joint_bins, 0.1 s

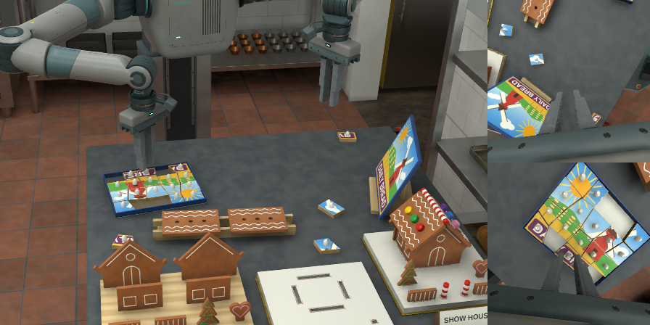R joints 87 55 -92 115 -93 87 -150, 541 -297 50, 0 0 -100, 51 -86 0, 22. L joints 112 23 -105 74 111 -90 -22, 702 146 238, 0 0 -100, -94 -34 0, 22. Torso joints 669. Base. Camera 2128 -719 1048, -78 35 -52, 39 92 3

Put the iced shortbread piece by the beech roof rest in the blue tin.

128 126 129 114 129 129 135 45 128 128 128 128 128 128 128 44 128 128 128 128
